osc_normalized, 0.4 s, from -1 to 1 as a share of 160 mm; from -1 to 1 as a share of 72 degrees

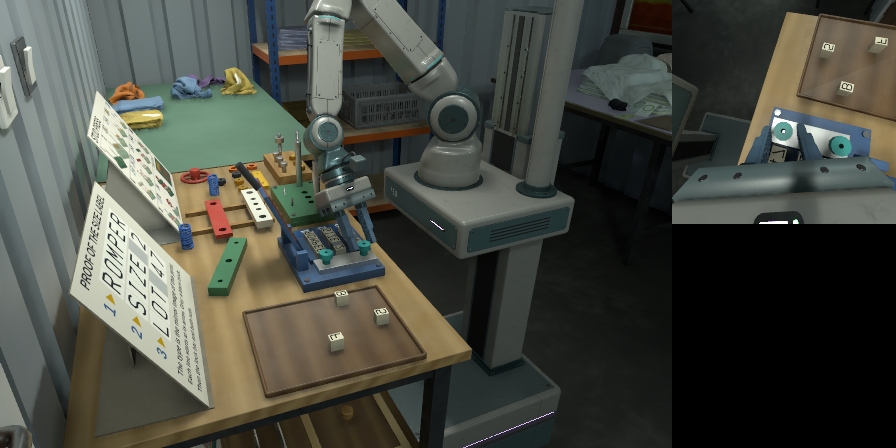R 367 160 62, -15 51 -85, 96 28 0, 36. Base. Camera 760 981 569, -34 -82 -46, -92 39 -1

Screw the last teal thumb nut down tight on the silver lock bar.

[-0.005, 0.003, 0.042, -0.002, -0.006, 0.000, 0.35, 0.000, 0.000, 0.000]
